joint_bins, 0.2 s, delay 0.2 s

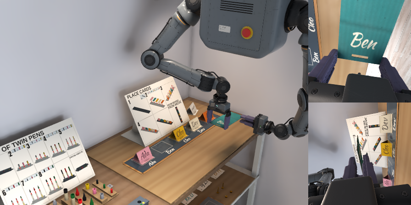R joints 8 9 -40 41 -69 35 53, 243 58 183, 0 100 0, 0 0 -100, 16. L joints -25 37 -59 121 21 -77 43, 90 123 195, 0 0 -100, -5 -100 0, 90. Torso joints 785. Base. Camera -1274 -601 1004, 70 58 -42, 65 -76 1

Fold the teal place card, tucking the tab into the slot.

129 127 127 126 129 129 127 0 128 128 128 128 128 128 128 235 128 128 128 128
